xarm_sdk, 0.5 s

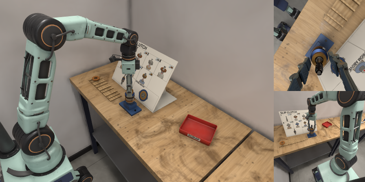R 499 82 129, 0 0 -100, 61 79 0, 53. Base. Camera 63 -564 722, 47 63 -61, 80 -60 0
arm.set_servo_cartesian([499.0, 81.5, 129.0, -180.0, -0.1, 142.5])
arm.set_gripper_position(324)
base.move(0.0, 0.0, 0.0)

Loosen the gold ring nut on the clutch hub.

arm.set_servo_cartesian([499.0, 81.4, 129.2, -179.9, -0.1, 79.5])
base.move(-0.1, 0.0, 0.0)
